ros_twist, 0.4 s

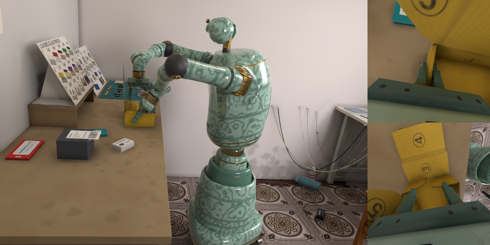R 537 -95 79, -1 0 -100, -100 -9 1, 65. L 543 121 35, 58 5 -81, 9 -100 0, 12. Base. Camera 470 1508 528, -11 -94 -33, -99 9 9

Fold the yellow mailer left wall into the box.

right_twist: {linear: {x: 0.000, y: 0.000, z: 0.000}, angular: {x: 0.00, y: 0.00, z: 0.00}}
right_gripper: {position: 0.066}
left_twist: {linear: {x: 0.000, y: 0.000, z: 0.000}, angular: {x: 0.00, y: 0.00, z: 0.00}}
left_gripper: {position: 0.000}
cmd_vel: {linear: {x: 0.000, y: 0.000}, angular: {z: 0.000}}
